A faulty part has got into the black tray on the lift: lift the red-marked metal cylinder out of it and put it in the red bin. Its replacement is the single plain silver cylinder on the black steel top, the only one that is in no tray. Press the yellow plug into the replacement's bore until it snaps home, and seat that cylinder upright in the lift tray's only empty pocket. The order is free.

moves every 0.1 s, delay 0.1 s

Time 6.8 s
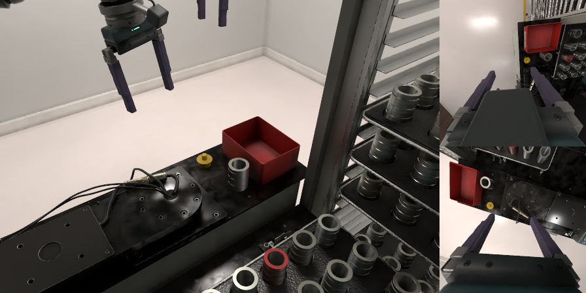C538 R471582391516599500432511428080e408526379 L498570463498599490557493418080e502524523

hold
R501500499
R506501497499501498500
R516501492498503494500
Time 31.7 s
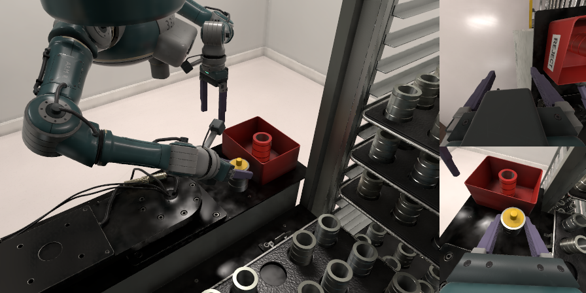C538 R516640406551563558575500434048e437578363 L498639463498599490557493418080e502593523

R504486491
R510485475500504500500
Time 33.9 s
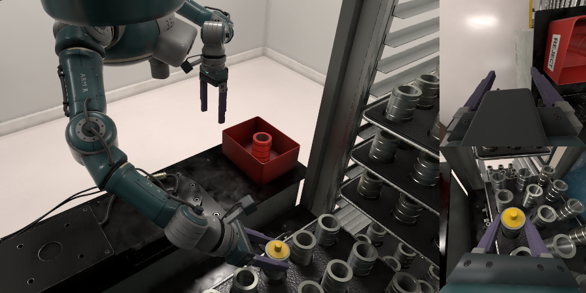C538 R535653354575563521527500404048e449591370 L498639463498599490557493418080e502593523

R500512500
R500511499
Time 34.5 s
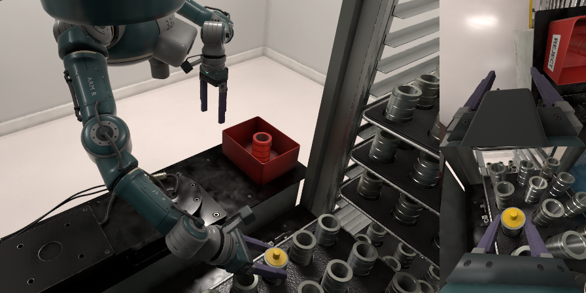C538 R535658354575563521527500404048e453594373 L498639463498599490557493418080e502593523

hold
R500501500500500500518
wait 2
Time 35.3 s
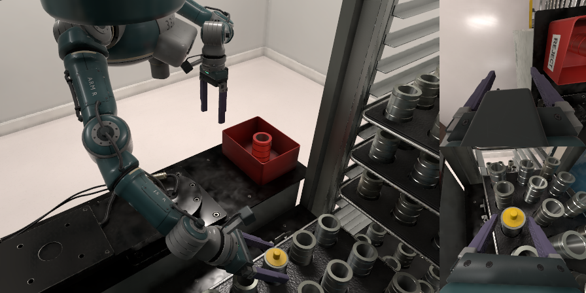C538 R535659354575563521527500404066e453594373 L498639463498599490557493418080e502593523

R500486500
R499474499
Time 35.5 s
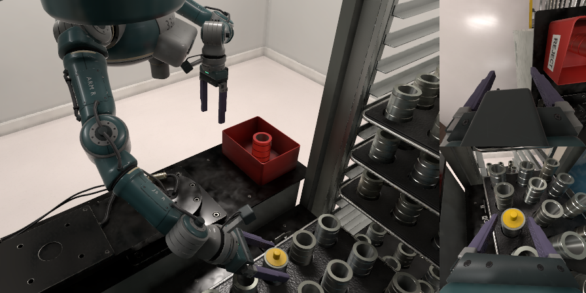C538 R535655354575563521527500404066e451592372 L498639463498599490557493418080e502593523

R497460499e477471479
R491452498
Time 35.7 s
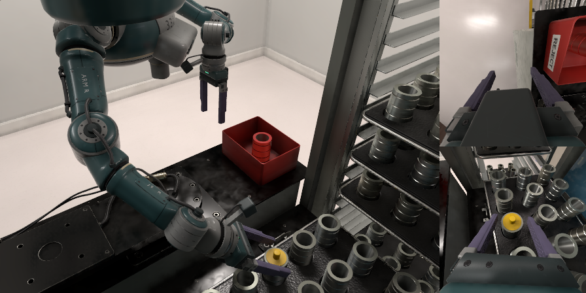C538 R534648354575563520527500404066e446587367 L498639463498599490557493418080e502593523

R484451496
R478454495
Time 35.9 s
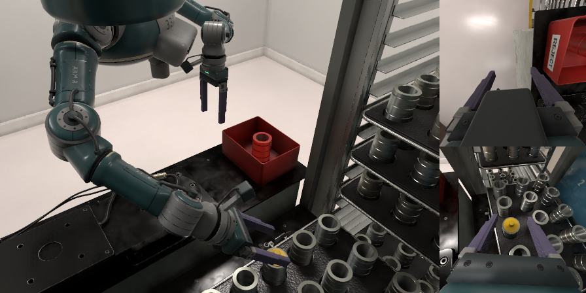C538 R530636352575563520526500403066e440579363 L498639463498599490557493418080e502593523

R474457494
R476463493
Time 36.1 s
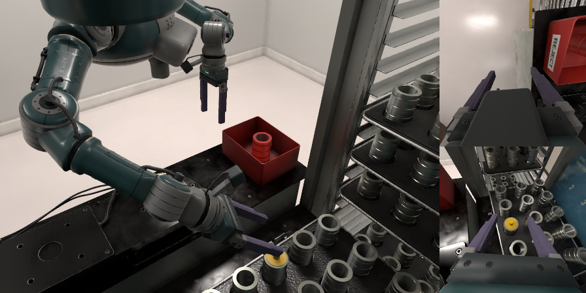C538 R526629351575563520526500403066e434570361 L498639463498599490557493418080e502593523

R481472495
R489483497
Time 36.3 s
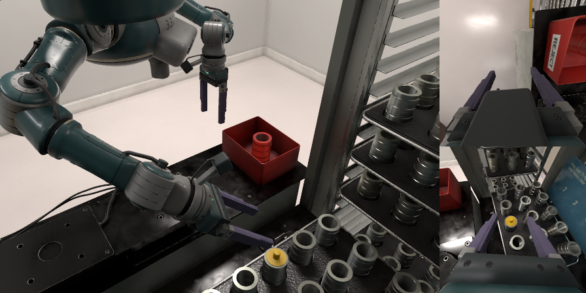C538 R522623350575563520526500403066e431563360 L498639463498599490557493418080e502593523

R495493499
R499498500
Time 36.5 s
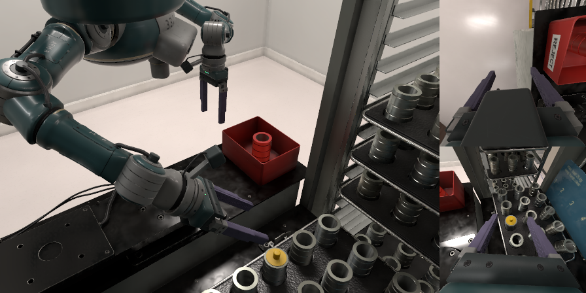C538 R520621350575563521527500404066e430561360 L498639463498599490557493418080e502593523

hold
hold
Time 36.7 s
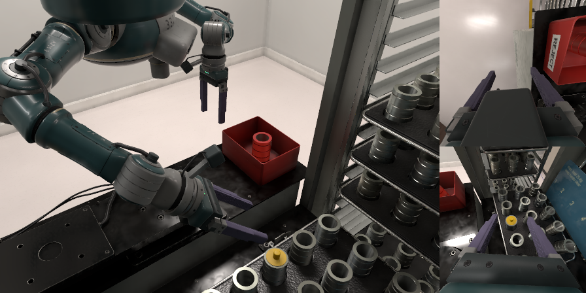C538 R520621350575563521527500404066e430561360 L498639463498599490557493418080e502593523

hold
hold
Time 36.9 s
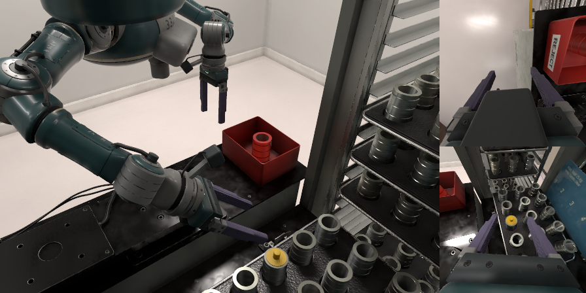C538 R520621350575563521527500404066e430561360 L498639463498599490557493418080e502593523

hold
hold
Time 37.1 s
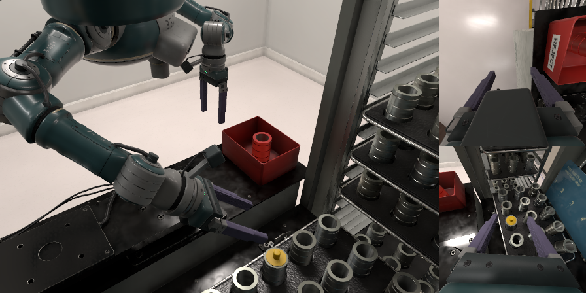C538 R520621350575563521527500404066e430561360 L498639463498599490557493418080e502593523

hold
hold
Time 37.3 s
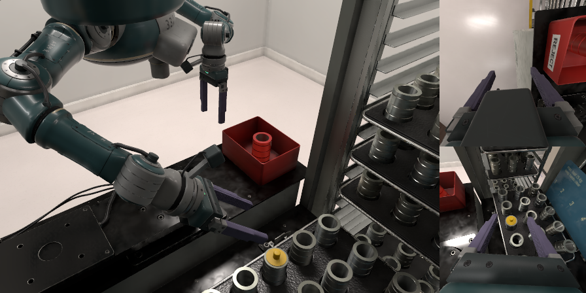C538 R520621350575563521527500404066e430561360 L498639463498599490557493418080e502593523

done
